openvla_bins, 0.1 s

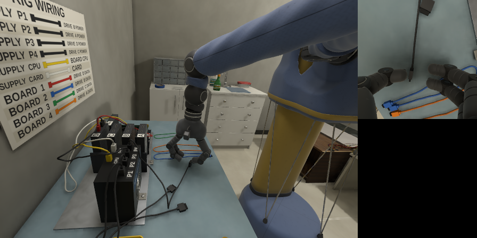R 31 162 628, -9 93 36, -94 -20 28, 36, tips 0 -30 159, 15 28 160, -15 28 161. Base. Camera 1231, 7 -91 -41

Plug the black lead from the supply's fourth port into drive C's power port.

129 129 128 139 133 126 48 128 133 128 128 124 128 128 124 128 128 128 128
